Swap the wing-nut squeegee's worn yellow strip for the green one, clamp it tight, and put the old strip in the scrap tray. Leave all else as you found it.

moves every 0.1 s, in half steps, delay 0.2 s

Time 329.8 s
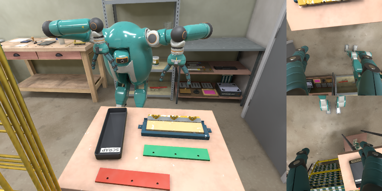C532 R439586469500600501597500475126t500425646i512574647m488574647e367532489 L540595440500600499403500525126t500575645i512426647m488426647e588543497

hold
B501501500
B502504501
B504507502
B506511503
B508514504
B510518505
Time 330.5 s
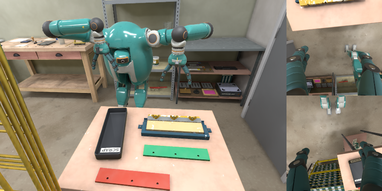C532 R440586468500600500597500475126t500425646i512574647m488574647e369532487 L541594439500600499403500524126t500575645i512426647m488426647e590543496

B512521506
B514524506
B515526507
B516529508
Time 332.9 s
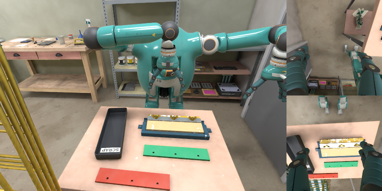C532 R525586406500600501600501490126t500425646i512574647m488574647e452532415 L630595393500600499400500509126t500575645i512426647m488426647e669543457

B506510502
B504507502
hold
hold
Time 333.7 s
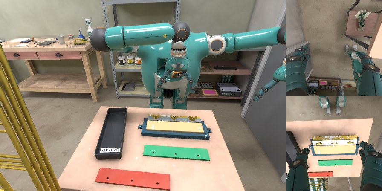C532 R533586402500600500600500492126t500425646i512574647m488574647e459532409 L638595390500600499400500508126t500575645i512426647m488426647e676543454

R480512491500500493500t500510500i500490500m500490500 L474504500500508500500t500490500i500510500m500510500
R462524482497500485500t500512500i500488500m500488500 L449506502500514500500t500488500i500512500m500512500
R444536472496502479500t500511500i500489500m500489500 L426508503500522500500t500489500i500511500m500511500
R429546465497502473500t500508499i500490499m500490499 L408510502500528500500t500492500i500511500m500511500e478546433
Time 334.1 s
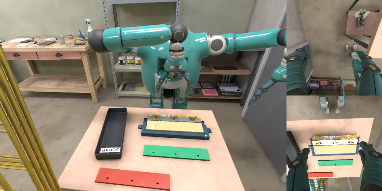C532 R531587401502600501600498492126t500427646i512571647m488571647e456534410 L635595390500600499401500511126t500572646i512429647m488429647e676546452

R420552461497500469500t500507500i500489500m500489500 L398512501500530500500t500493500i500511500m500511500e466526425
R415556460495500467500t500506500i500489500m500489500 L392514503500530500500t500494500i500511500m500511500e458518420
R416554459497500469500t500506500i500488500m500488500 L391512504500532500500t500494500i500511500m500511500e450508418
R428550466497500473500t500507500i500489500m500489500 L393514505500532500500t500494500i500511500m500511500e443508420
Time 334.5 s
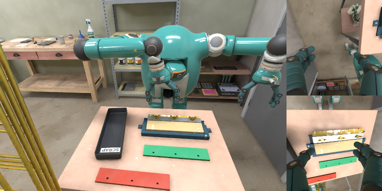C532 R517597394522598498597478491099t500441646i512556647m488556647e434544418 L616598390500600499405500530098t500559646i512444647m488444647e671556438

R440538470496502476500t500507500i500489500m500489500 L395512504500532500500t500493500i500511500m500511500e437504421
R458528479498502482500t500508500i500488500m500488500 L395514504500532500500t500492500i500511500m500511500e430500424
R472518487498500489500t500509500i500488500m500488500 L392514503501530502500t500491500i500512500m500512500e423500428
R487508494t500509500i500488500m500488500 L392512503501530502500t500491500i500511500m500511500e416504433
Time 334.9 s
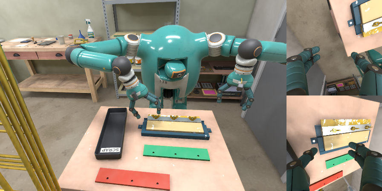C532 R502607386542590496590457491078t500448646i512543647m488543647e418554433 L592600391500600499415501552079t500552646i512457647m488457647e659558420

Rt500509500i500488500m500488500 L395514504501532502500t500491500i500505500m500505500e414496441
Rt500509500i500488500m500488500 L393514505500532500500t500491500i500505500m500505500e410496446
Rt500512500i500487500m500487500 L393512505498532501500t500489500
R500500500t500512500i500494500m500494500 L392514506501532502500t500497499i500505499m500505499
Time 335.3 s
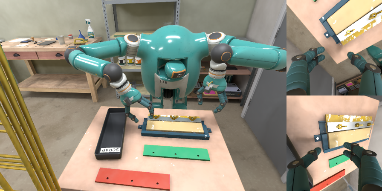C532 R498610384547588495588453492055t500458646i512530647m488530647e415556436 L568604392500600500430500571057t500542646i512468647m488468647e640557404

Rt500512500i500494500m500494500 L395512504501530502500t500487497i500512497m500512497
Rt500513500i500496500m500496500 L407512503498528501500t500497499i500502499m500502499
Rt500504499i500498499m500498499 L418510503498524501500t500488498i500506499m500506499
Rt500509497i500491497m500491497 L443506504501516502500t500501501i500494501m500494501
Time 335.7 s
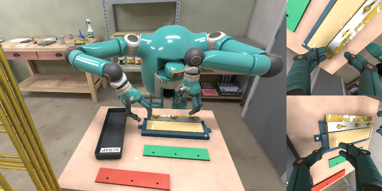C532 R498609384547588495588453492031t500471646i512519647m488519647e415555436 L544606393500600500449500586042t500533645i512474646m488474646e618559395

Rt500504500i500499500m500499500 L468504502501510502500t500502501i500495501m500495501
Rt500507498i500496499m500496499 L486504500
Rt500513495i500491497m500491497
Rt500501501i500502501m500502501
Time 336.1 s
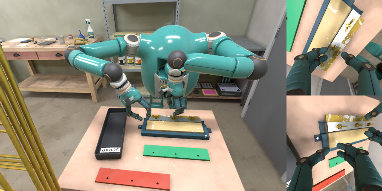C532 R498609384547588495588453492015t500481644i512513645m488513645e415555436 L531608393500600500461500592037t500528645i512474646m488474646e605560393

Rt500502500i500499500m500499500
Rt500494503i500507502m500507502
hold
hold
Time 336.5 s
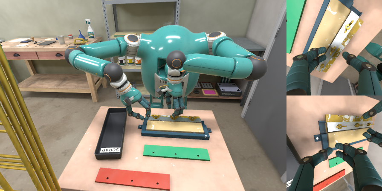C532 R498609384547588495588453492008t500486644i512512646m488512646e415555436 L530608393500600500462500592041t500530645i512472646m488472646e604560393

hold
hold
L502512496t500496500i500504500m500504500
L503526493t500488500i500511500m500511500
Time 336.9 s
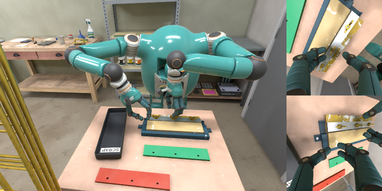C532 R498609384547588495588453492016t500483645i512516646m488516646e415555436 L531608393500600500461500592041t500530645i512471646m488471646e604560393

L504536495500498500500i500511500m500511500
L502538496t500488500i500511500m500511500
L502532499t500497499i500502499m500502499
L500518500500496500500t500487495i500510497m500510497
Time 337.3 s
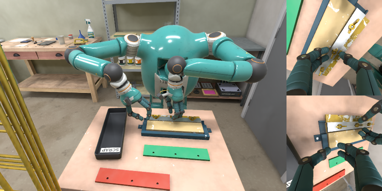C532 R498609384547588495588453492016t500483645i512516646m488516646e415555436 L531614392500600500461500592022t500520645i512480646m488480646e605563393

L500508500500480500500t500497500i500504500m500504500
L501502497499460498500t500502501i500503501m500503501
L502500496499438498500t500503501i500498501m500498501
R502502499 L502502496498420501500t500489495i500506497m500507497
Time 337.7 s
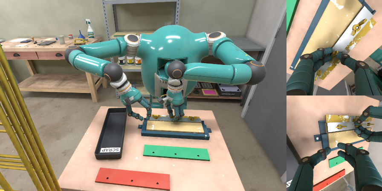C532 R498609384547588495588453492016t500483645i512516646m488516646e415555436 L531618392500600500451500587009t500513644i512488645m488486646e606566394

R509506499 L503500498498412501500t500477489i500515493m500515493
R517514501 L503500498500410500500t500476488i500516493m500517493
R528522499 L506500498499412498500t500487494i500506498m500512495
R532528498 L508500497499410498500t500490496i500500501
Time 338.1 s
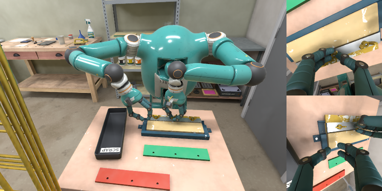C532 R500610384547588495588453492016t500483645i512516646m488516646e416556436 L532618392500600500410500544002t500510643i512495642m488487645e606567394

R525526498 L507500500500412500500t500489495i500501500m500513495
R516520499 L507500500500412500500t500488495
R506516498500502500500 L507500503499412498500t500487494i500503499m500514495
R500514500 L507500503499416498500
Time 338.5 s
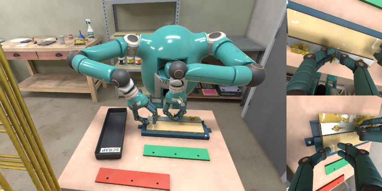C532 R505616384547588495588453492016t500483645i512516646m488516646e419559432 L533618391500600500402500478002t500510643i512496643m488487645e607568394

Rt500499501 L505502504499448498500t500488495i500502500m500513496
Lt500490496i500500501m500511496
R503506501t500496502 Lt500491496i500499500m500510496
L501502502t500492497i500498501m500508497
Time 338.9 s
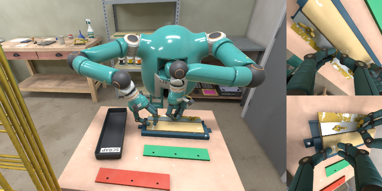C532 R505617384547588495588453491013t500486644i512516646m488516646e419561431 L533618392500600500424500435002t500511644i512496643m488487646e607569394

Rt500495503 L506502501t500495498m500505498
Rt500494503 L527500504502502499500t500498499i500500501m500502499e524482501
Rt500493503 L548500507503500498500t500501500i500501500m500499500e545474504
Rt500492503 L556502524t500500499i500499500m500496501
R503506501t500492503 L544502538502502499500t500502500i500497500m500494501
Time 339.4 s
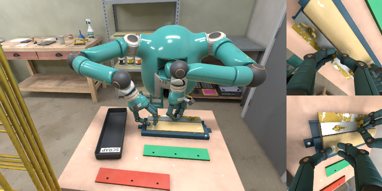C532 R505617384547588495588453491012t500486644i512516646m488516646e419561431 L535617392500600500424500435004t500513645i512495644m488489645e609568394

Rt500492503 L512498545t500503500i500495500m500494501
Rt500492503 L479498545t500512501i500484502m500488501
Rt500492503 L456500524i500483502m500490500
Rt500491503 L449500495t500510500i500485502
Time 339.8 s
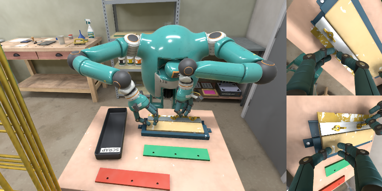C532 R506617384546588495588453491014t500485645i512516646m488516646e419560431 L543618399501600501424501435009t500515645i512493644m488484646e617566396

L464498466t500505500
L488498448i500496501
Rt500490503 L520500454
L547500470
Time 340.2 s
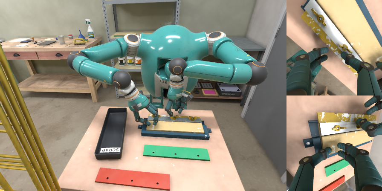C532 R506617384547588495588453491014t500485645i512516646m488516646e419560431 L534617399502600501424502435033t500526645i512476646m488475646e607566394

Rt500489503 L552500502t500501500i500499500
L542500532
L512500547t500499500
L480500546t500498500
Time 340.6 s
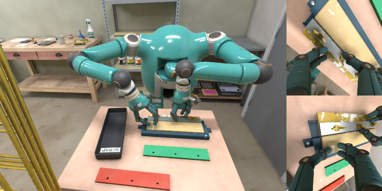C532 R506617384547588495588453491015t500484645i512516646m488516646e419560431 L541617394501600501424502435037t500529646i512475647m488474646e615566395

Rt500490503 L454500525t500497500
L446500497
Rt500489503 L462500467
L488500448
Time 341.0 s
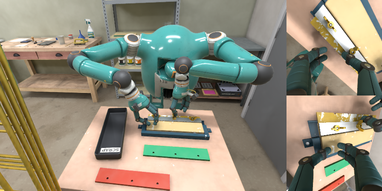C532 R506617384547588495588453491015t500483645i512516646m488516646e419560431 L539617402501600501424502435035t500526645i512474647m488474646e612567395

L522500453t500502500
L547500470t500502500
Rt500488504 L553502501t500501500
L542502532
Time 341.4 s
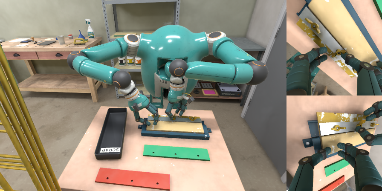C532 R506617384547588495588453491015t500484645i512516646m488516646e419560431 L536617394501600501424502435035t500527646i512474647m488474646e609566394

L512500547
L480500546t500498500
L454500525
Rt500490503 L446500497t500498500
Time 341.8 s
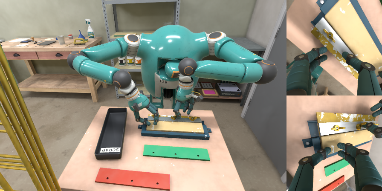C532 R506617384547588495588453491016t500483646i512516646m488516646e419560431 L544617399501600501424501435038t500529646i512474647m488474646e617566396

L461500466
L488500448
L522500453
L547498470t500502500
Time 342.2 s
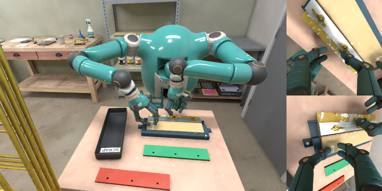C532 R506617384547588495588453491016t500483646i512516646m488516646e419560431 L534617399501600501424502435034t500525645i512474647m488474646e607566394

L552500502
L542502532
L512500547
Rt500490502 L480500546t500497499
